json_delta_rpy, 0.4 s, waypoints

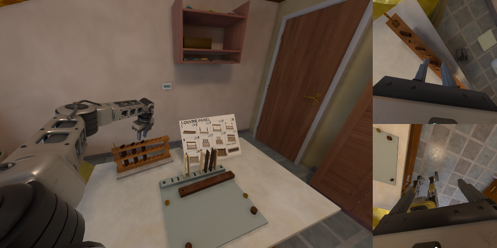R 320 -220 411, 0 0 -100, 0 -100 0, 110. L 432 649 214, -6 34 -94, 99 17 0, 32. Base. Head 39 25. Camera 111 58 584, 70 57 -42, 63 -78 0

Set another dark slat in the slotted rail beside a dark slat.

{"right": {"position": {"x": 0.1, "y": -0.1, "z": -0.1}}, "left": {"position": {"x": 65.6, "y": -124.9, "z": 22.2}, "rotation": {"roll": 0.8, "pitch": 1.2, "yaw": -15.6}, "grip": 0.17}}
